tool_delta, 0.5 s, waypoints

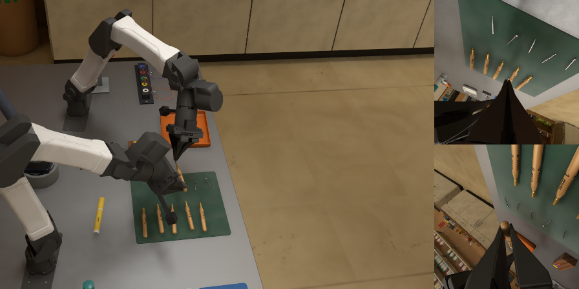R -7 1033 986, 49 64 59, -68 70 -20, 10. L -30 1028 1096, -5 83 -55, 93 23 27, 1. Camera 1133, 5 66 75, 100 -8 0

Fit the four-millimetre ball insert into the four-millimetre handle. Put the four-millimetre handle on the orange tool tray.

R499497499501499500490 L494501500501497501499
